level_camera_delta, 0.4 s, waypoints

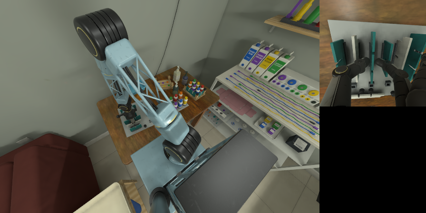R -257 878 469, -5 99 9, -44 -11 89, 13, tips 0 -19 175, 30 125 157, 0 17 178, -30 125 156. Camera 948, 0 82 57, 100 0 0

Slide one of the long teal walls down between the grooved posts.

R500500500500500500491t500504500i500500500m500496500r500500500
